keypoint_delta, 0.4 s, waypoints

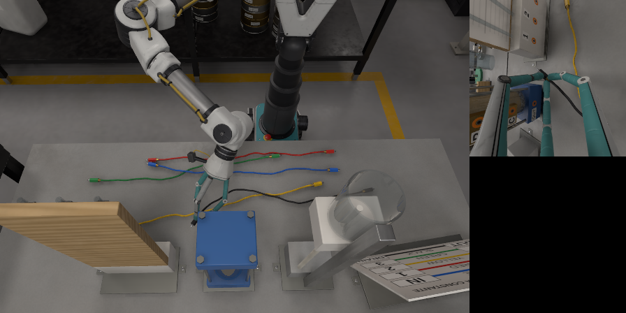R -100 867 300, -36 74 -57, 40 67 62, 9, tips 0 -17 200, 8 2 198, -8 1 198. Base. Camera 1738, 0 87 50, 100 0 0

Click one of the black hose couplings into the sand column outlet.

R536520517569503477552497477t500500500i485498495m515498495 B500500500
